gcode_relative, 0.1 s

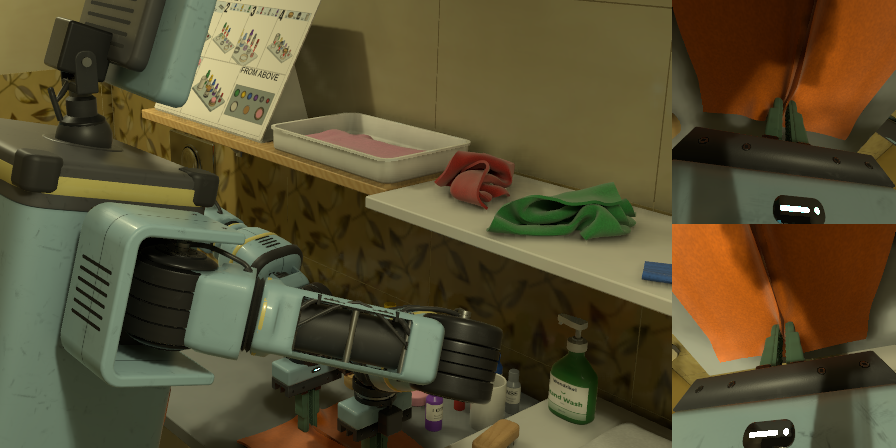R 411 -164 16, 1 1 -100, 100 0 1, 7. L 412 7 16, 0 0 -100, -100 -1 0, 6. Base. Camera -441 -1121 832, 60 74 -31, 78 -63 0

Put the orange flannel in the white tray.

T1 G91 G1 X0.0 Y0.0 Z2.5 A0.0 B0.0 C0.0 S5.7
T2 G91 G1 X0.2 Y-0.1 Z2.6 A0.0 B0.0 C0.0 S5.7
